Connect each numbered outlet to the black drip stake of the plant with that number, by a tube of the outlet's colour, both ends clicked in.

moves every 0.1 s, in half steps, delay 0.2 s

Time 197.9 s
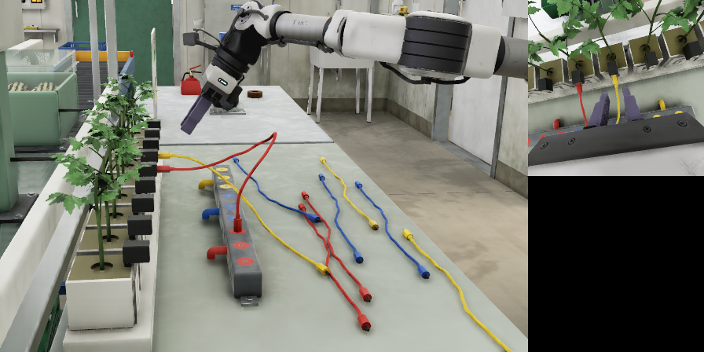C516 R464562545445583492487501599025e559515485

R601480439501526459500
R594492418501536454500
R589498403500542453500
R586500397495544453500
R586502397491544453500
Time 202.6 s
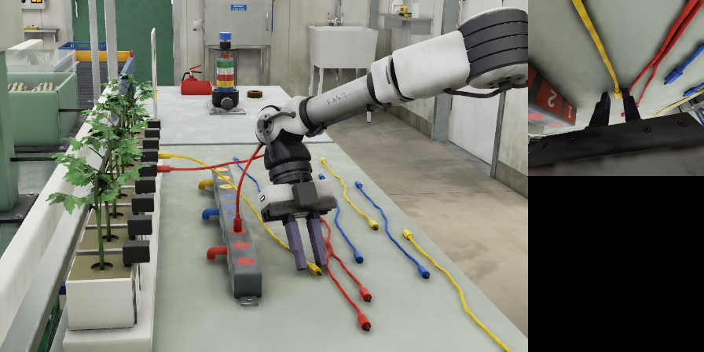C516 R519602478522581446593499537022e573516462

R500502500500500500478
hold
hold
hold
hold
hold
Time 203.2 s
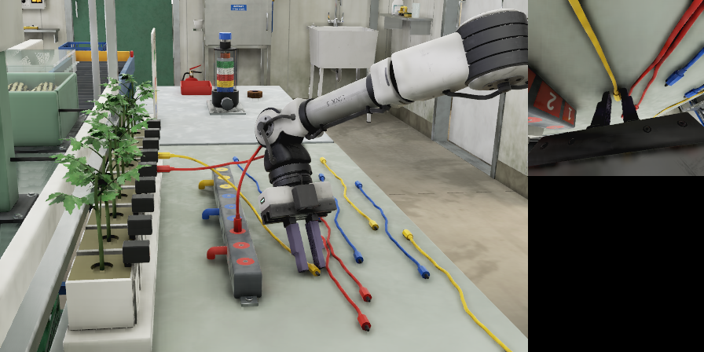C516 R519603478522581446593499537012e573516463

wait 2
R503486505
R512470514502500499500
R535462531504498500500
R553464549508494502500
R547456570515488508500
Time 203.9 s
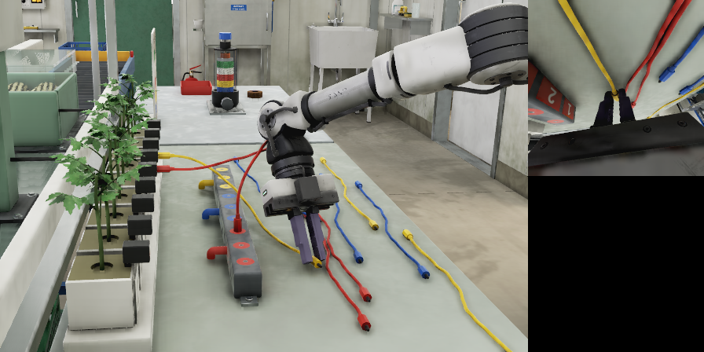C516 R522598481522582447593499537012e575513462

R528442587527480513500
R499430596537472519500
R476422595543464525500
R462428598545464528500
R460440603541466530500
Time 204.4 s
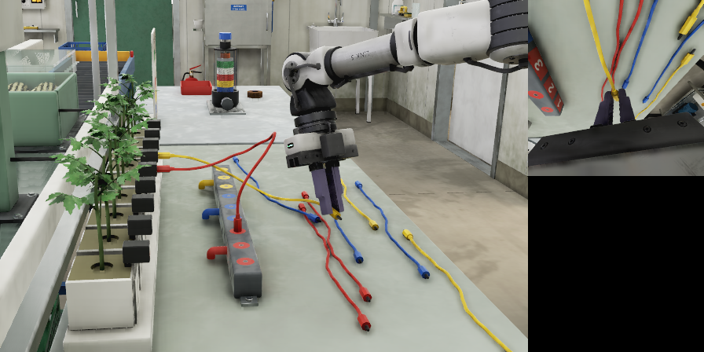C516 R527585500519593469586500551012e580508458

R464460610533474528500
R467476615527480524500e475516518
R469488621520486521500
R472492622518490517500
R474494621516490517500
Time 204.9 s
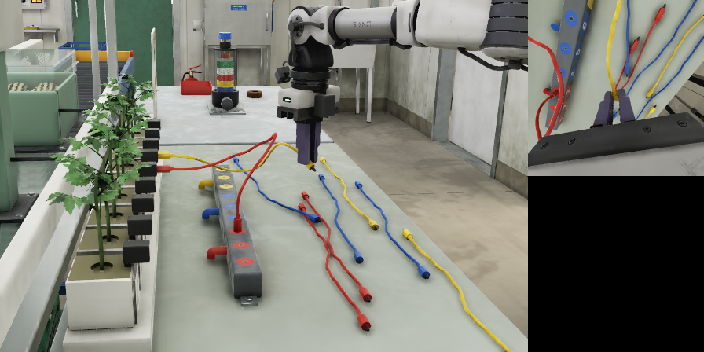C516 R518573528499600501570500571012e579508459

R470494618516490517500
R465494616516486521500
R461494614519482526500
R450494606522472533500
R438494597526464540500e474506541
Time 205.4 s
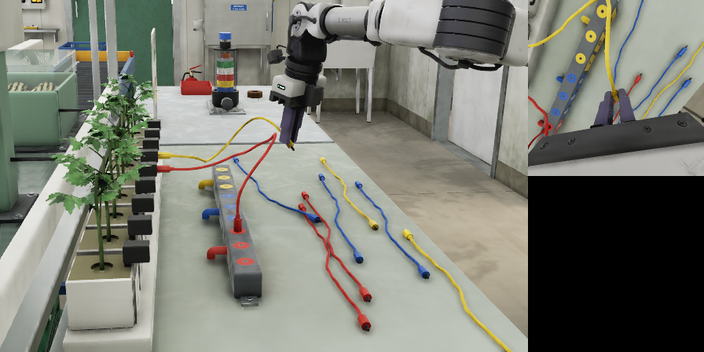C516 R510572559482597514562500578012e568510472

R428496586526458549500e473508546
R423500573523454556500e468518555
R415514550520454559500
R410530528516460560500
R424548511510472544500
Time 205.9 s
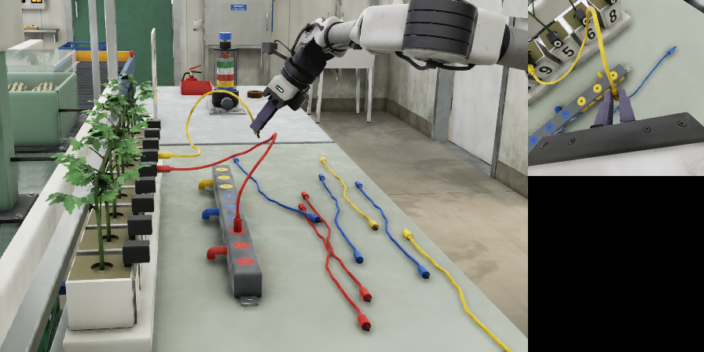C516 R493571582439577519531501595012e560511485

R444556505505484527500
R465552498
R482540496500498504500
R494524497
R497512499
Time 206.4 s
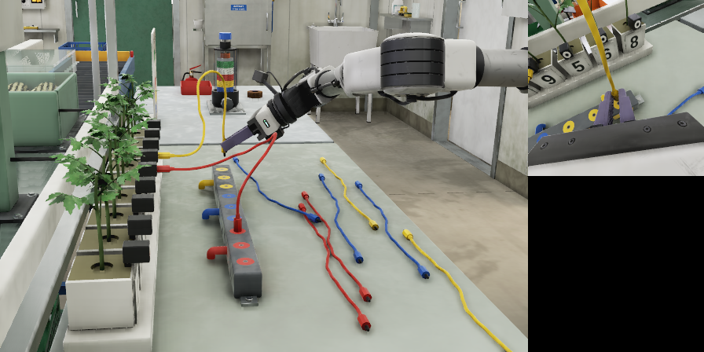C516 R478583585418556511514500599012e554526495

R499504498
hold
hold
R500500500
hold
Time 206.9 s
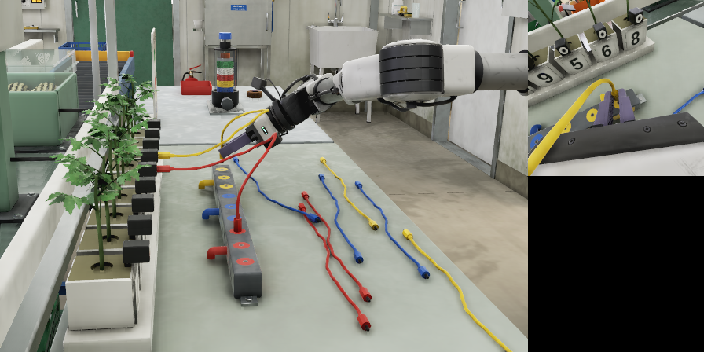C516 R478585585418556511514500599012e554528496

hold
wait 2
R500508500e498498505
R498514501499498503500
R498516501
R500512500
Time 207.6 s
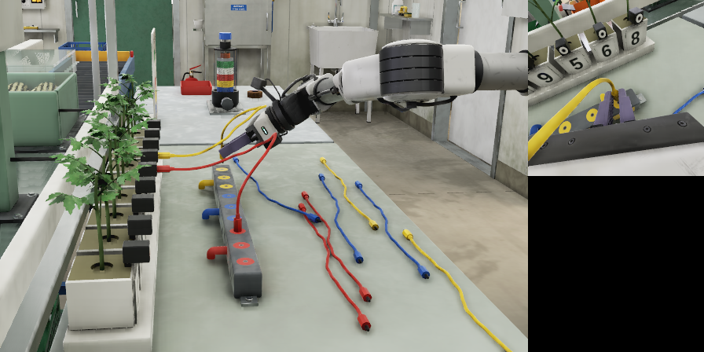C516 R478586585418556511514501599012e554528496

R499512498
R499512498
hold
hold
hold
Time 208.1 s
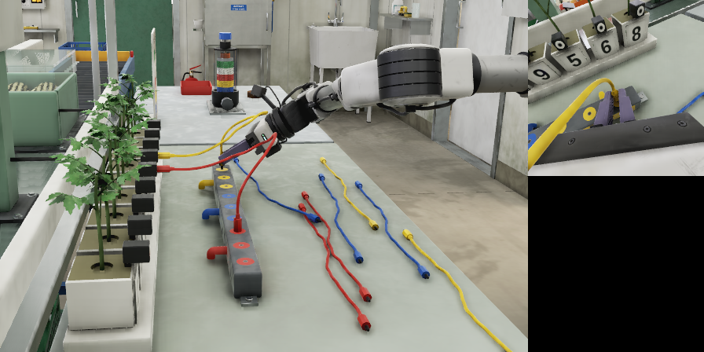C516 R477589585417555510513501599012e554530497

R501510502
R501514502
R501514502
hold
hold
hold
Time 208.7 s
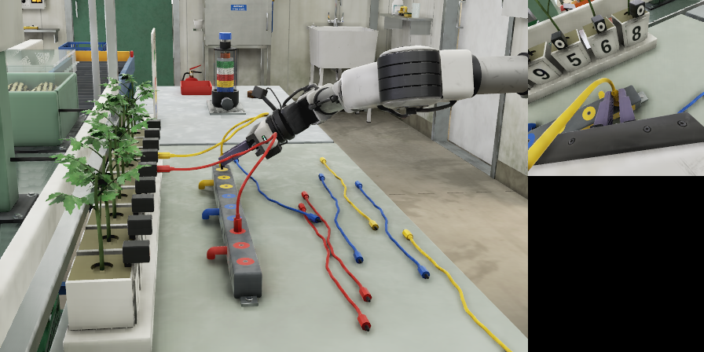C516 R477590585416554510513501599012e554531497

R500516500
R500522500
R500530500
R498536501
R498540501
R497544499
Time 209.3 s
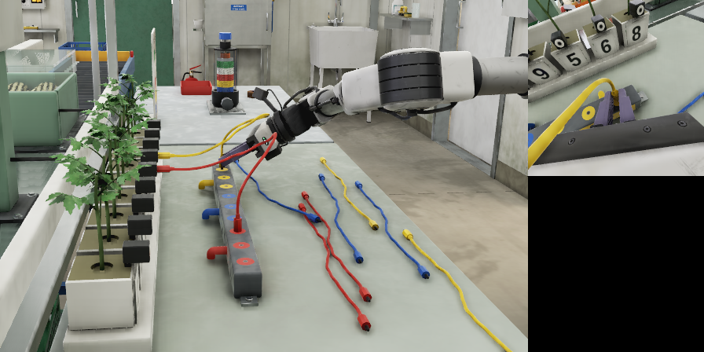C516 R477590585416553510513501599012e554532497

hold
R500532500
R500518500
R500502500e496482502
R500500500
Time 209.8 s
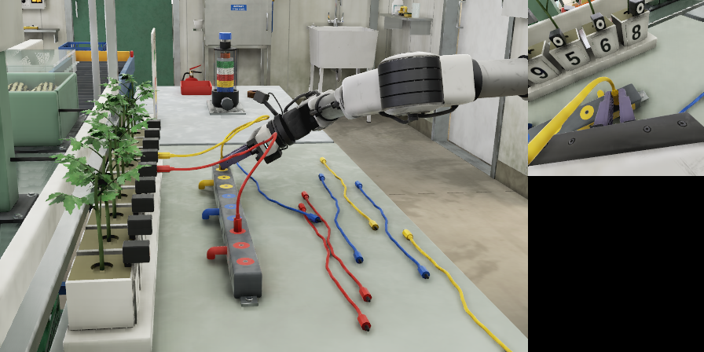C516 R477592585415552511513501599012e554533497

hold
hold
R500498500499500498514
hold
hold
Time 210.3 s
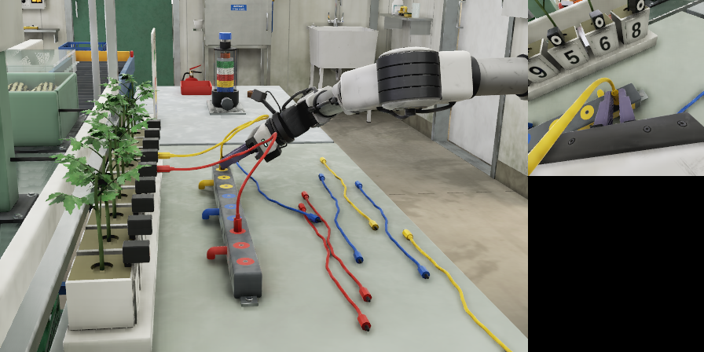C516 R477592585417555510513501599012e554531497

hold
R500500500
hold
R502500499
R517490498
R534478495
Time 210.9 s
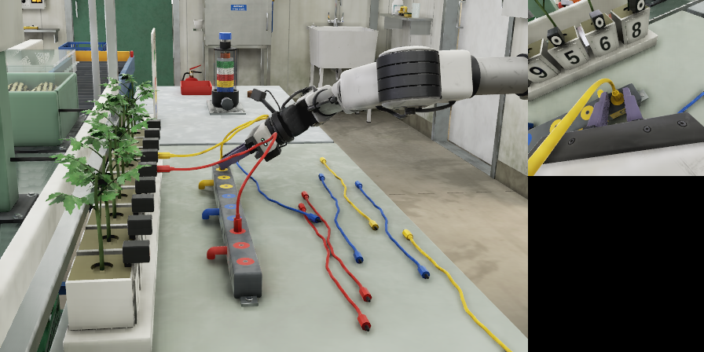C516 R477591585417555510513501599026e554531497

R555462493501500497500
R569448493500500491500
R579434494496498468500
R584426496493498445497
R581420477494498442500e518420483
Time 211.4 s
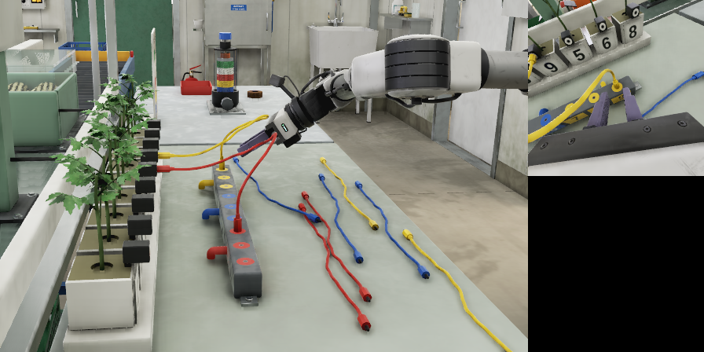C516 R492580583423563509513501599026e556522491

R568422450495494453500
R550434415498482471500
R536452390499470489500
R528464374498460501500
R524472371499456503500
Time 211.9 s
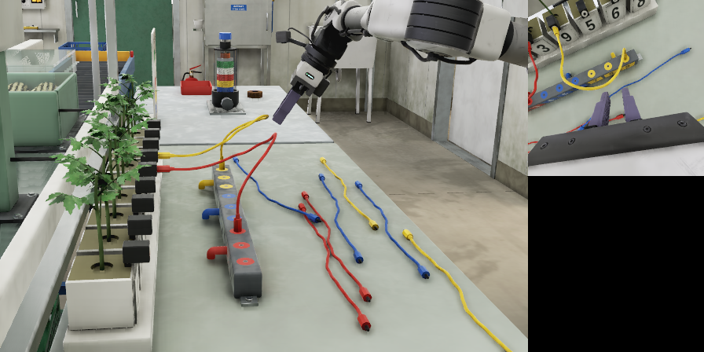C516 R507563567447585500501501600023e563507480

R523476370499452503500
R522482368497450504500
R524484367497450504500
R524486367497450504500
R525490369497450504500
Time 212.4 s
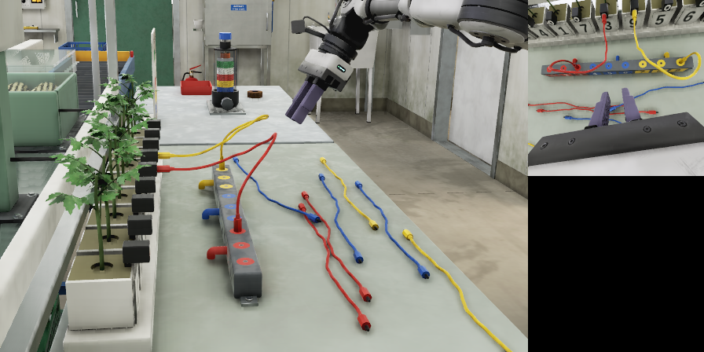C516 R513557533448583477460501592023e578501463

R525496369496452502500
R528506369496454502500
R528514369495456503500
R527522372495458503500
R527528372495458503500
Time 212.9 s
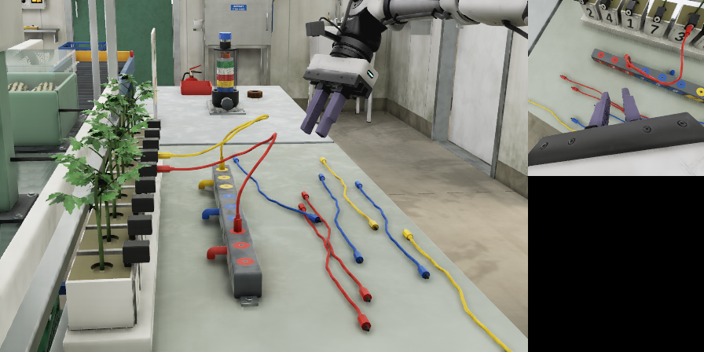C516 R519556503459581457429501570023e590499453

R526536375496458502500
R527542377496458502500
R526550379494456501500
R525560385494454501500
R520574398496450500500
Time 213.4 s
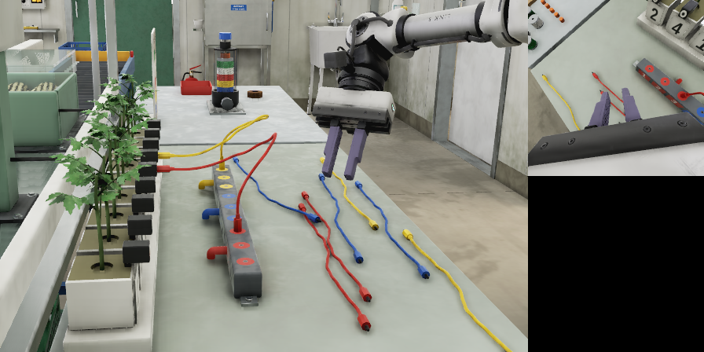C516 R526565470477578442408501539023e604502444

R519588413498448501500
R513594439498454501500
R508588460498464501500
R503570480500476500500
R502550492500484500500
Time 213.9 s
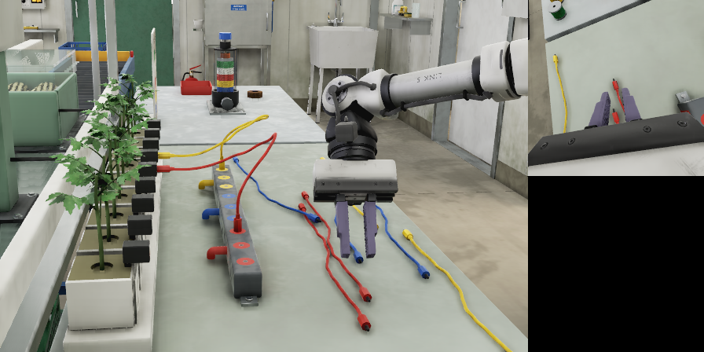C516 R531588447505576435400502494023e603516440

R501530497500492500500
R499518498500496500500
hold
R498502501
R501500502500500500500
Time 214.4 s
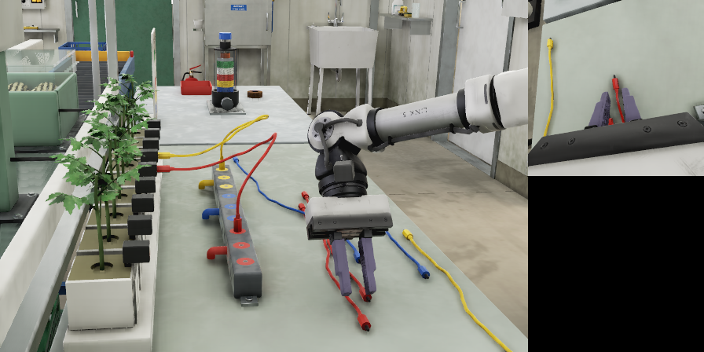C516 R532596445511576436401502486023e600522441

hold
R500500500
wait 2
R502502495
R502504487499502503500
R505508479499504503500
R505514475501506502500
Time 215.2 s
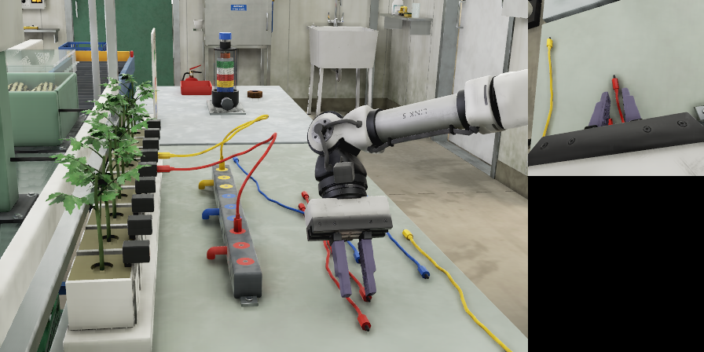C516 R532597445510576436401502486023e600522441

R505520475
R503524480500502500500
R502522490
R500516496
R500510500
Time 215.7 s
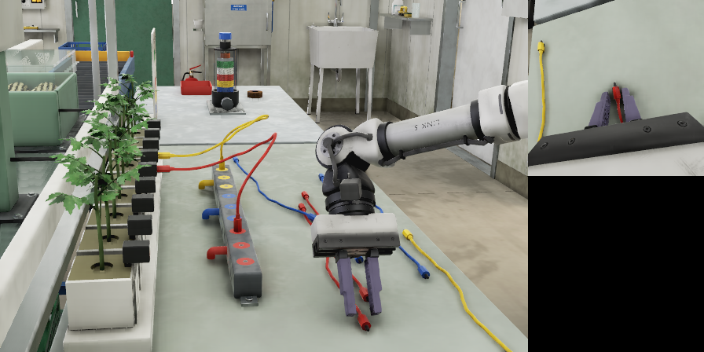C516 R533602439508576436401501489023e604524439

R500504500
hold
R500502500502500499478
hold
hold
hold
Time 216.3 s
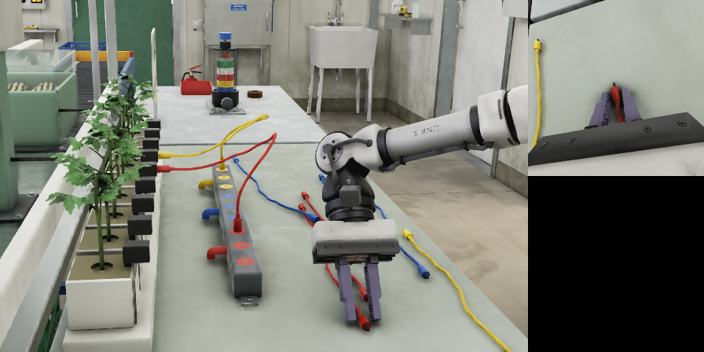C516 R533603439508576436401501489023e604524439

hold
hold
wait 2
R504484495500504500500
R506464490500510500500
R504436486500522500500
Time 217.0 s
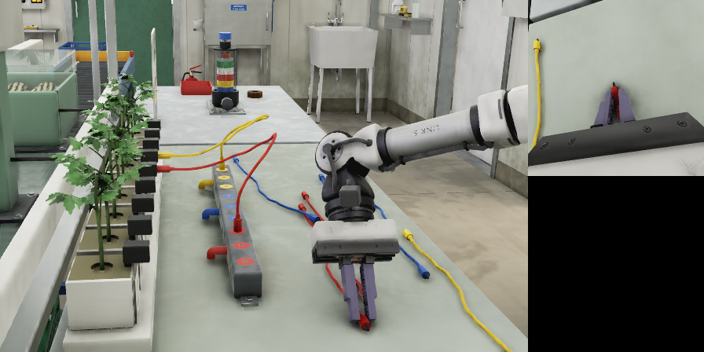C516 R533603439508577436401501489011e604524439

R497420490500538500500
R478420493500556500500
R459428499500572500500
R443440503500578500500
R432450505500580500500
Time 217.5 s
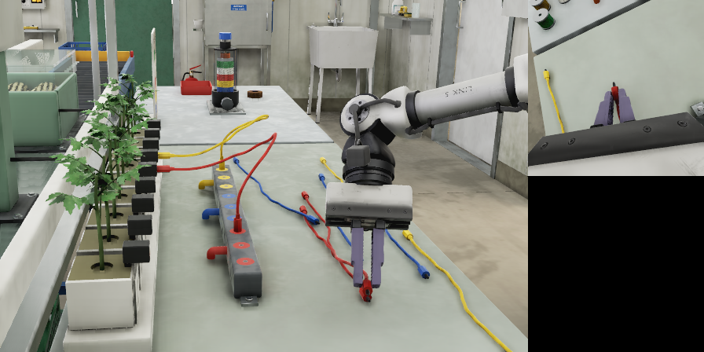C516 R530585437486577437403501523011e618510436

R422458503500580500500
R414462501501580502500
R402470496503580501500e504504498
R392480492503576501500
R382496488501568502500
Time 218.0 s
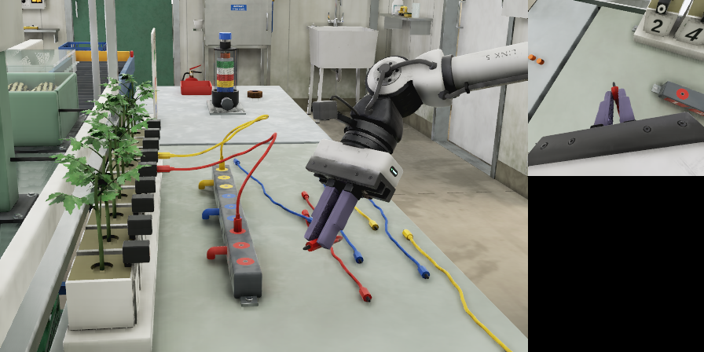C516 R514574437452577458436502577011e625507435

R380510487499556503500
R391518488501536502500
R411522491500518500500
R435518494500506500500
R457516496
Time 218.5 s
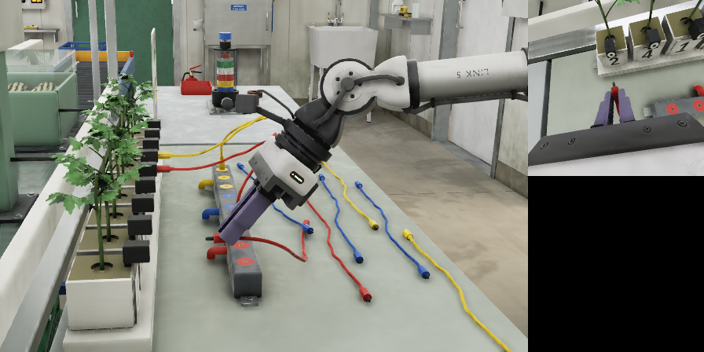C516 R485574435438578490485501599011e612516437

R476510497
R487506498
hold
hold
R500502500
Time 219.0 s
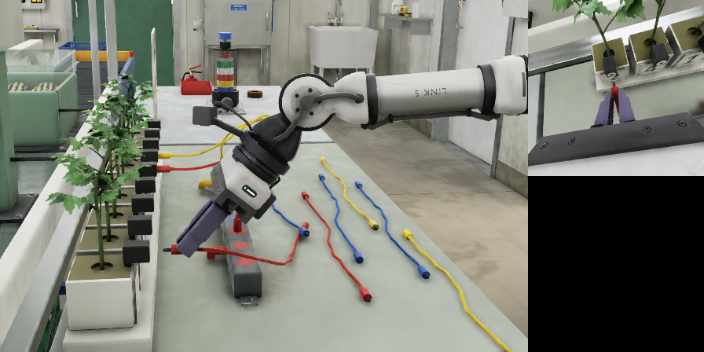C516 R474577434437578492488501599011e601521440

hold
hold
hold
R492498498
R485498497
R483500498
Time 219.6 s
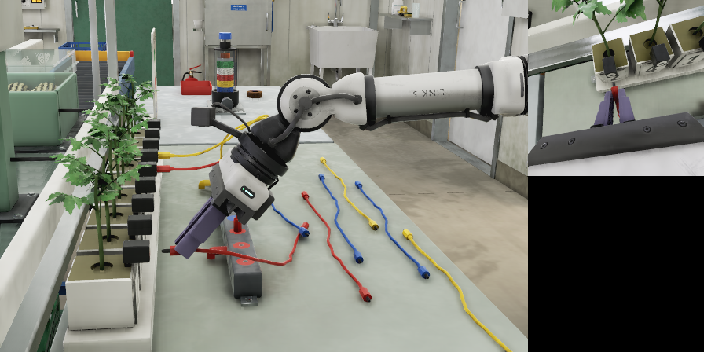C516 R474577434438578491487501599011e601521441

R487500498
R489498497
R487498498
R484500500
R478500498
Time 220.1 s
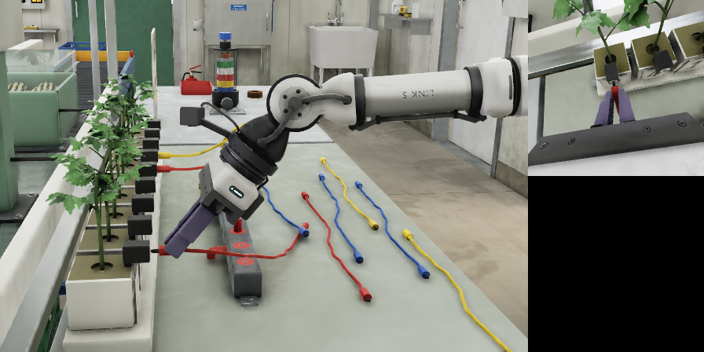C516 R471577433438578491487501599011e598522442

R476502497499500503500
R473502496
R469502496
R469502496
R473502496
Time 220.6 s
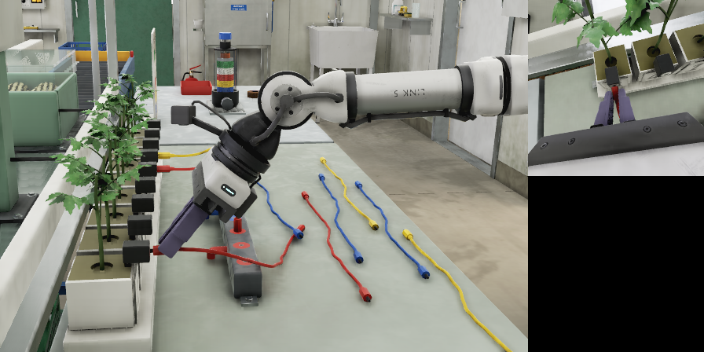C516 R469577433439579492488501599011e595523444

R476500497
R488500499
R500500500
R503500501
hold
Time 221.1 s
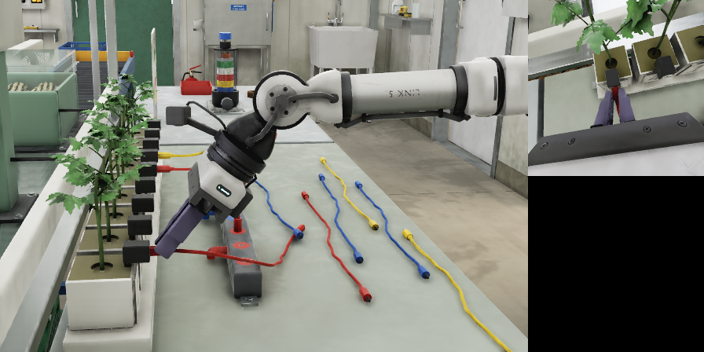C516 R468577432439579492487501599011e594523444

hold
R501500502500500500514
hold
hold
hold
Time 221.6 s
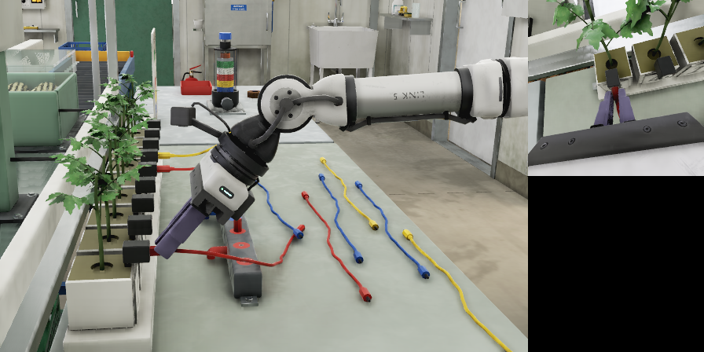C516 R468577433437577491487501599021e595523443

R503498501
R513486502
R526470502
R545452503502500499500
R561440508
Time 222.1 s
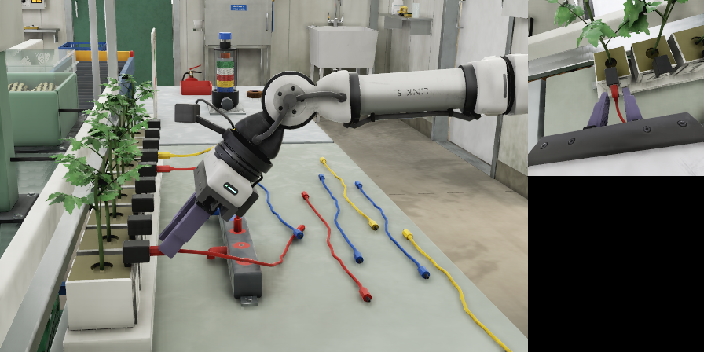C516 R470575433437577491487501599025e597522443

R581430511502500492500
R596430514503502485497
R612452515502506478500
R622480516502514474500
R628496518503528467500
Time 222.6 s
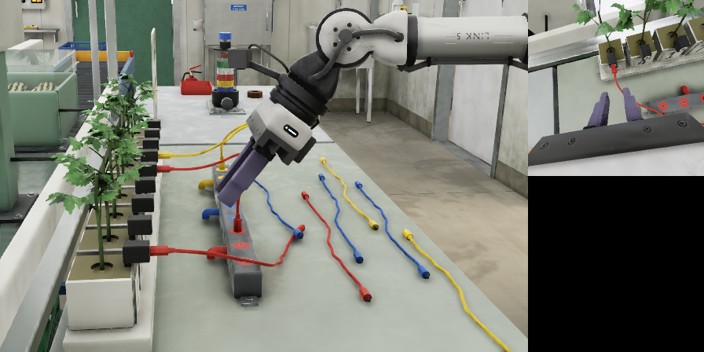C516 R490559435442581493488500599025e612510438

R628498518501542463500
R628500518497554461500
R625500517493560458500
R613500517493558461500
R596498514491550466500
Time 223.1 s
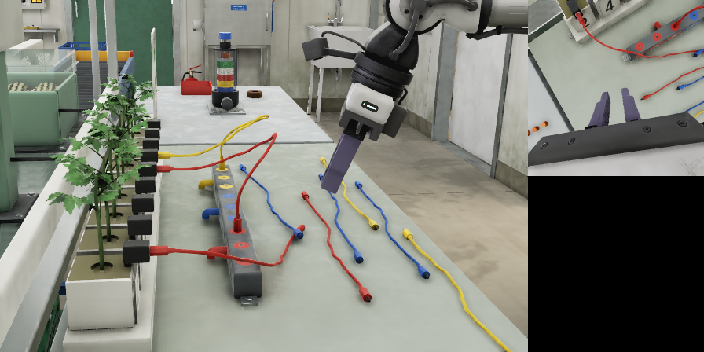C516 R523557439469595506521501598022e630504435

R571500510491538475500
R547500507493526483500
R524500503495514491500
hold
hold
